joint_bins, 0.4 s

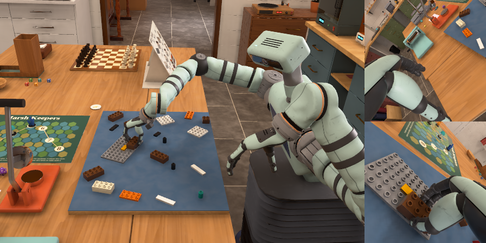R joints 118 43 -94 83 92 -88 120, 687 -85 46, 1 1 -100, 93 -38 1, 25, tips 13 19 104, 19 57 105, 5 57 105. L joints -24 94 98 113 151 -130 74, 369 422 303, 0 0 -100, -100 0 0, 81, tips 13 10 103, 18 -89 104, 3 -90 105. Torso joints 94. Base. Camera 566 1036 775, -5 -87 -50, -100 4 3

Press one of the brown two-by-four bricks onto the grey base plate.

126 127 128 126 126 130 128 34 128 128 128 128 128 128 128 128 128 128 128 127 128 127 129 128 255 128 128 128 128 128 128 128 128 128 128 128 128 128
